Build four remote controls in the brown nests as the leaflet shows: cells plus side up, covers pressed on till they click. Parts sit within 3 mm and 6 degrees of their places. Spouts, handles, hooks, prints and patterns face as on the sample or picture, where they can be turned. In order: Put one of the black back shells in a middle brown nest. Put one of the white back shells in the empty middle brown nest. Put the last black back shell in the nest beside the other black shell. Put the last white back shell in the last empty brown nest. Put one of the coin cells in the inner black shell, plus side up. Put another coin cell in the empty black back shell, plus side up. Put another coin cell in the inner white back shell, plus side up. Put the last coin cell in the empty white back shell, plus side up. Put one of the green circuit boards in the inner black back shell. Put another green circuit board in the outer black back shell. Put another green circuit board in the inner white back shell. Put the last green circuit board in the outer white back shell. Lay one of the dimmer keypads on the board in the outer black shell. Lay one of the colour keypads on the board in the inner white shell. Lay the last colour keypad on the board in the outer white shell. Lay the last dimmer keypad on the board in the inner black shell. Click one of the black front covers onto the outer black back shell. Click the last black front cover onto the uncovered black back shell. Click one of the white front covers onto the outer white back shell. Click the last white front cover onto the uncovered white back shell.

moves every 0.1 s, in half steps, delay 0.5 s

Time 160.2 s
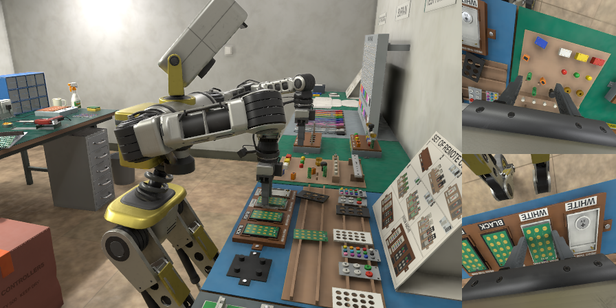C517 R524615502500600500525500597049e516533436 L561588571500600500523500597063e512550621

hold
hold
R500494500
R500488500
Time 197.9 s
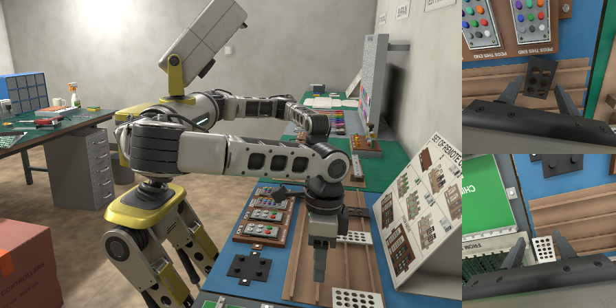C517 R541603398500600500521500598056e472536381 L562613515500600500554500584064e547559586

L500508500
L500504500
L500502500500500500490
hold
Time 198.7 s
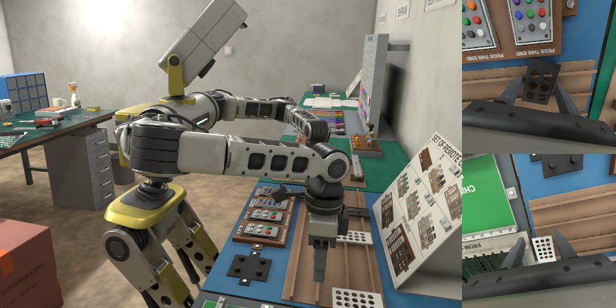C517 R541603398500600500521500598056e472536381 L562618515500600500554500584064e547560586

L495472496500510500500
L486476483500528500500
L475480467500550500500
L464482453500572500500
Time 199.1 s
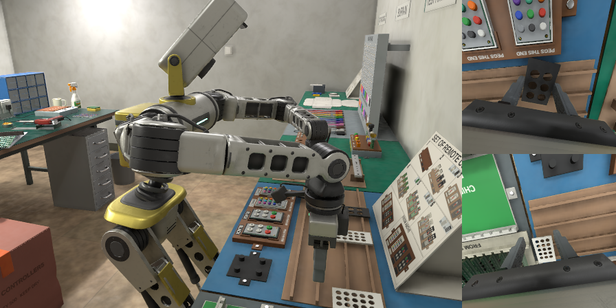C517 R541603398500600500521500598056e472536381 L562617515500600500554500584056e547559586

L455482444501588498500
L449484437500596500500
L450486436500598500500e518486436
L450490436500598500500
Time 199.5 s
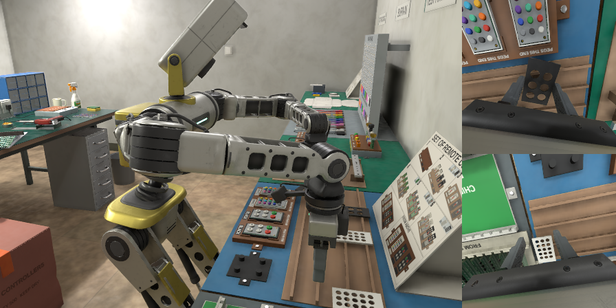C517 R541603398500600500521500598056e472536381 L561612513500600500562500579056e547557585

L448494435500598500500
L446498434500598500500
L445502433500598500500
L445506433500598500500
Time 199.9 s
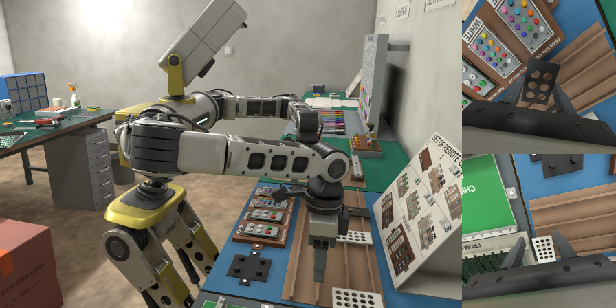C517 R541603398500600500521500598056e472536381 L552608502500600500596500529056e551556574

L445510431500598500500
L444514429500598500500e490498416
L444516429499598502500
L446518434499592502500
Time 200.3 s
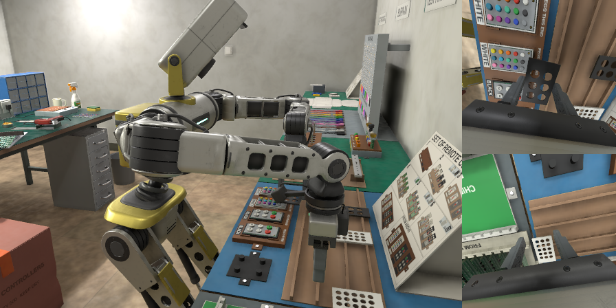C517 R541603398500600500521500598056e472536381 L541607488500600500591500458056e554555559

L452520441500582500500
L465518456498560499500
L479514473498536499500
L490508489498516499500
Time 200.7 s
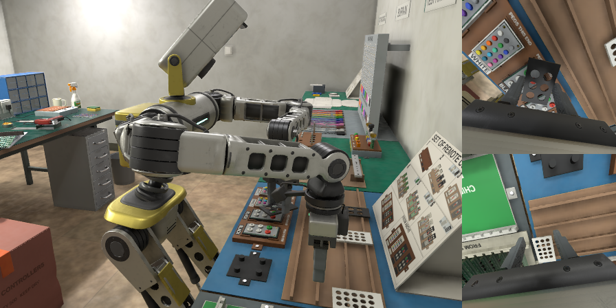C517 R541603398500600500521500598056e472536381 L529609473500600500540500408056e553555541

L497504497
L500502500499500502500
hold
hold
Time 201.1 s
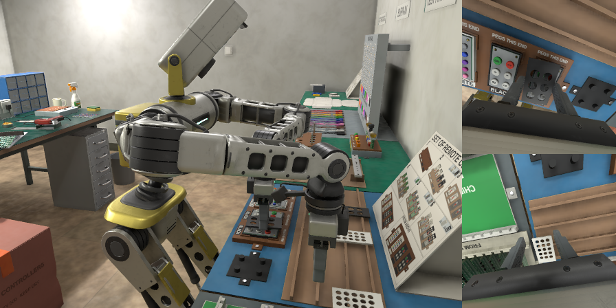C517 R541603398500600500521500598056e472536381 L519613461500600501482501402056e548557527

L500502500
L499506502
L499508502
L500508500
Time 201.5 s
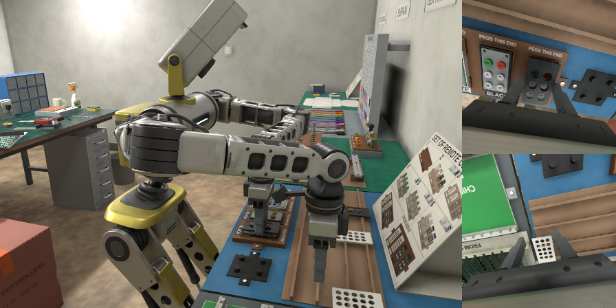C517 R541603398500600500521500598056e472536381 L517614459500600500475500403056e547558525

L500506500
L500504500500500500506
hold
hold
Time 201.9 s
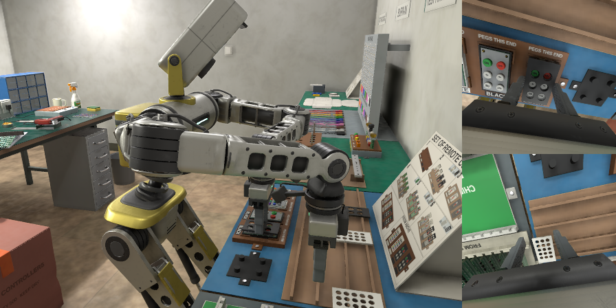C517 R541603398500600500521500598056e472536381 L517614460500600500475500403056e548558525

hold
L500498500
L500492500
L500486500
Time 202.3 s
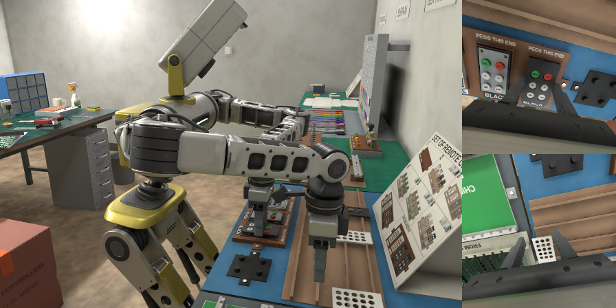C517 R541603398500600500521500598056e472536381 L517616460500600500475500403062e547559525

hold
L500496500
hold
L500500500500500500483
hold
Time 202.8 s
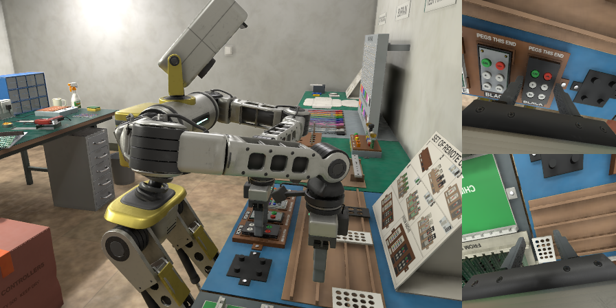C517 R541603398500600500521500598056e472536381 L517615460500600500475500403062e548559525

hold
hold
L500502500
L500508500
L500514500
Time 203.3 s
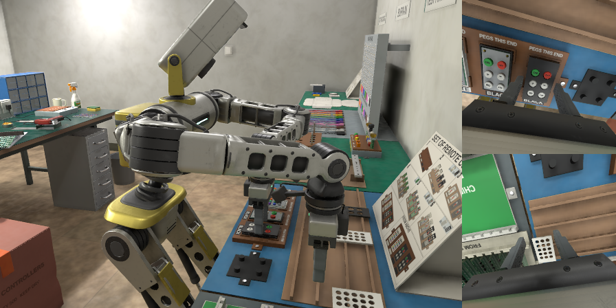C517 R541603398500600500521500598056e472536381 L517614460500600500475500403050e548558525

L500520500
L500524500
L500528500
L500530500
hold
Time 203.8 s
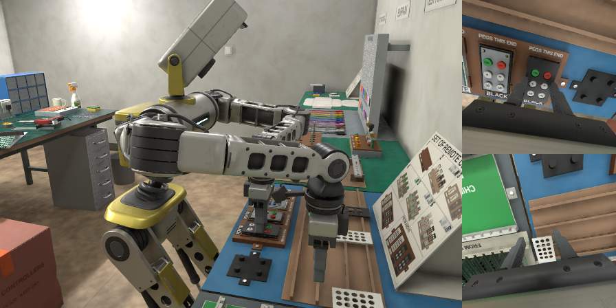C517 R541603398500600500521500598056e472536381 L517615460500600500475500403045e548558525

hold
L500522500
L500512500
L504498502
L509486504500500500519
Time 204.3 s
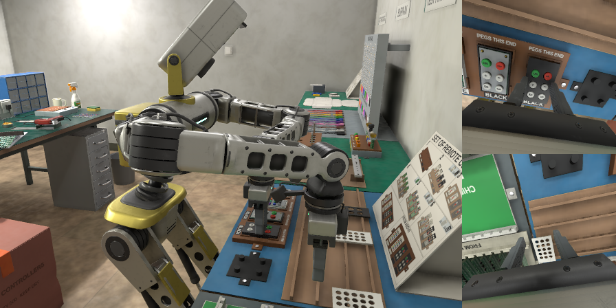C517 R541603398500600500521500598056e472536381 L517615460500600499475500403045e547559525

L525476512
L543474517
L565478527
L581482535e518480557
L590484539
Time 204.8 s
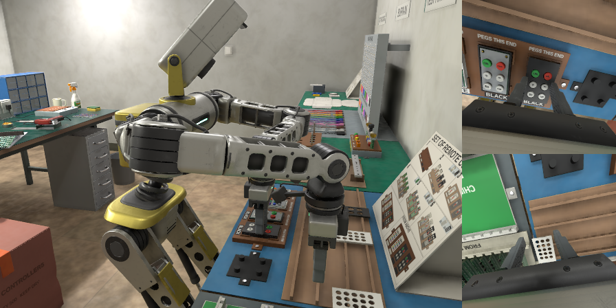C517 R541603398500600500521500598056e472536381 L518615460500600500475500403045e548559525

L594488540
L596494539
L598498540
L599506543
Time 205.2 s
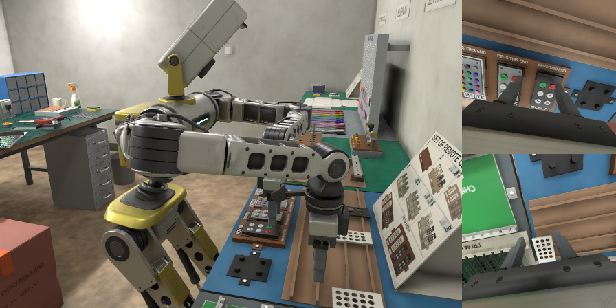C517 R541603398500600500521500598056e472536381 L529610464500600500475500403064e550556532

L601512544
L605516543
L604518543
L594520540
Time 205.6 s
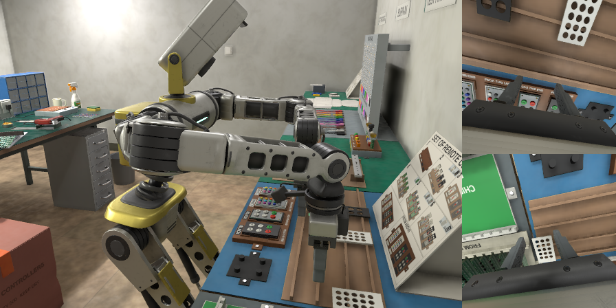C517 R541603398500600500521500598056e472535381 L549607473500600500475500403064e553554544

L581518535
L555514523
L528508511
L509502504
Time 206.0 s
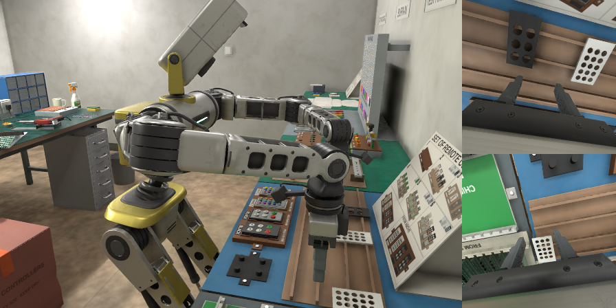C517 R541603398500600500521500598056e472535381 L571610482500600500475500403064e554555552

L502500501
hold
hold
hold
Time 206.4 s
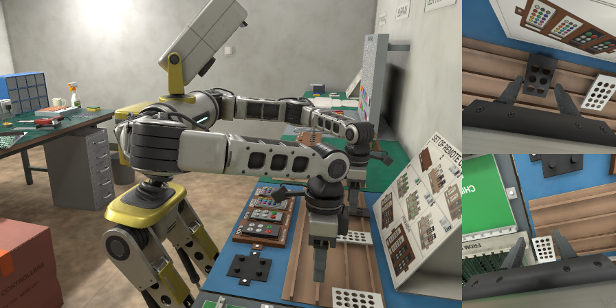C517 R541603398500600500521500598056e472535381 L586613488499600500475500403064e554556553

L500506500
L500514500
L500518500
L500516500
L500512500
L500508500
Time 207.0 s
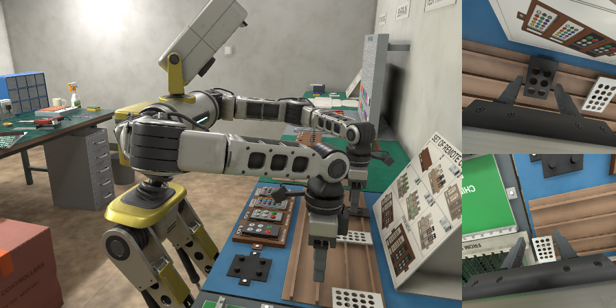C517 R541603398500600500521500598056e472535381 L586614489500600500475500403064e554556553

hold
hold
L500500500500500500490
hold
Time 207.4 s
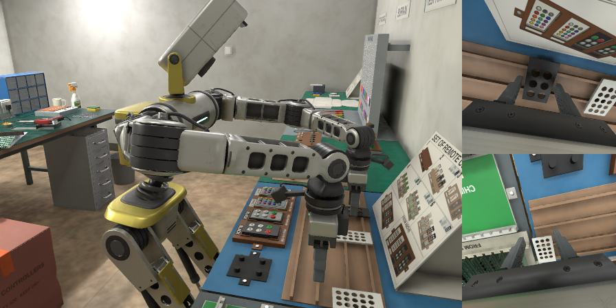C517 R541603398500600500521500598056e472535381 L586617489500600500475500403064e553558553

hold
hold
hold
L500492500
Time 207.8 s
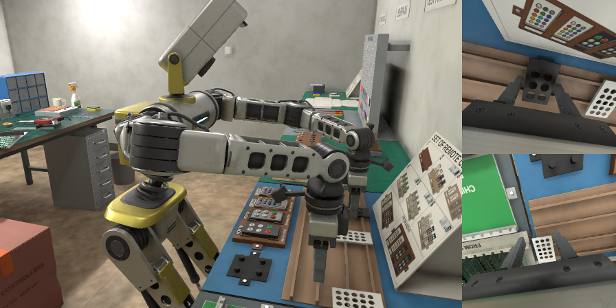C517 R541603398500600500521500598056e472535381 L586618489500600500475500403064e553558553

L498482499e503486499
L496474498e503482499
L492472499e502480505
Re497498501 L475474497e502486510
L451478496
L430478490
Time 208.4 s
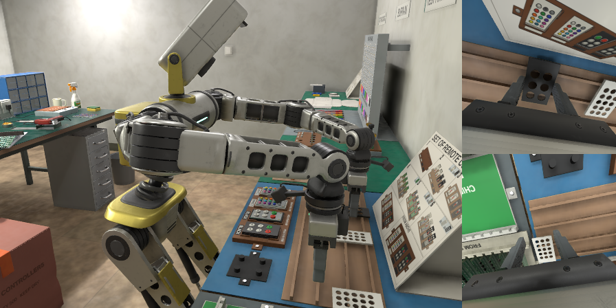C517 R541603398500600500521500598056e472535381 L586617489500600500475500403056e553558553

L413482489
L405484487
L400490488
L398498487e501494494
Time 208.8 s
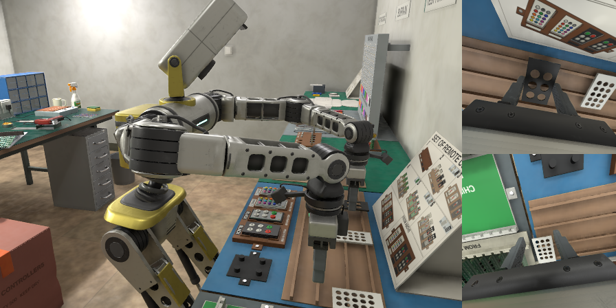C517 R541603398499600500521500598056e472536381 L584612488500600500475500403056e554555554

L397504486e500496485
L394510487
L392516486
L398522487
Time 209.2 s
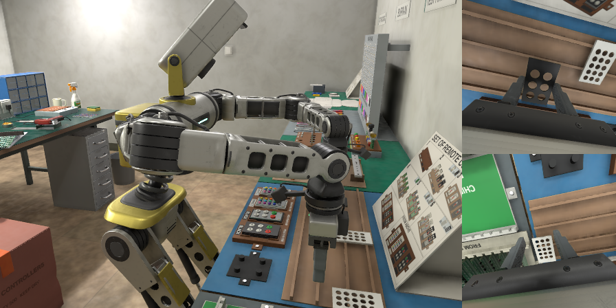C517 R541603398500600500521500598056e472535382 L566608486500600500475500403056e554554557

L409522487
L432520491
L459514494
L481510498
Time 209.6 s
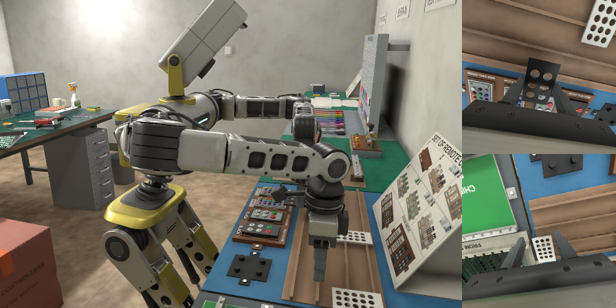C517 R541603398500600500521500598056e472535382 L544608483501600500475500403056e554553555

hold
L500502500
hold
hold
